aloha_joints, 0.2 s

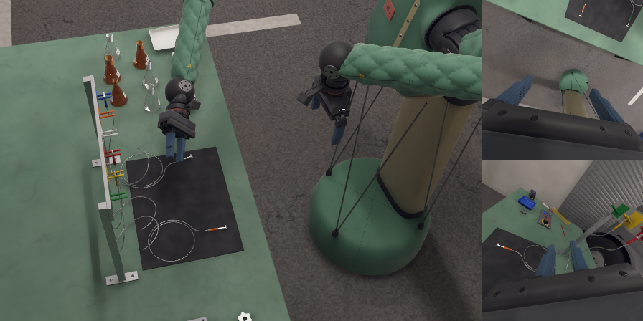R joints 78 28 -94 90 -39 6 -116, 891 144 229, 35 91 -23, 64 -6 77, 28. L joints -14 126 25 130 122 -73 48, 548 335 462, 0 0 -100, 0 -100 0, 110. Torso joints 785. Camera 1118 1197 1631, -23 -56 -80, -94 34 3
[-0.245, 2.207, 0.437, 2.262, 2.131, -1.280, 0.830, 1.00, 1.359, 0.496, -1.644, 1.571, -0.676, 0.109, -2.019, 0.26, 0.785]

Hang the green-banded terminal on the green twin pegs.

[-0.245, 2.207, 0.437, 2.262, 2.130, -1.280, 0.830, 1.00, 1.389, 0.514, -1.675, 1.561, -0.727, 0.237, -2.062, 0.26, 0.785]
